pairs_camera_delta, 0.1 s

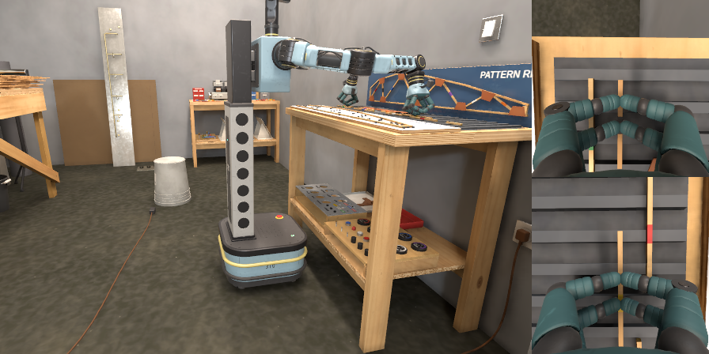R 638 -250 1352, 8 100 -5, -97 7 -23, 0, tips 19 -6 109, 19 7 109, -19 7 109, -19 -7 109. L 483 -428 1963, -8 81 58, 97 -6 23, 0, tips 19 6 110, 19 -7 110, -19 -7 109, -19 7 109. Base. Camera 998, 0 -96 -28

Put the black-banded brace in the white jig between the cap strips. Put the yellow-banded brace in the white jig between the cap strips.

R: position x=+0 y=-2 z=-1 thumb thumb_x=+0 thumb_y=+2 thumb_z=-2 index index_x=+0 index_y=-2 index_z=-1 middle middle_x=+0 middle_y=-3 middle_z=-2 ring ring_x=+0 ring_y=+3 ring_z=-2 | L: position x=+1 y=-1 z=+0 rotation rx=+0.1 ry=+0.0 rz=+0.1 thumb thumb_x=+0 thumb_y=-2 thumb_z=-2 index index_x=+0 index_y=+3 index_z=-2 middle middle_x=+0 middle_y=+2 middle_z=-2 ring ring_x=+0 ring_y=-2 ring_z=-2 | base forward=+0 left=+0 turn_left=+0.0
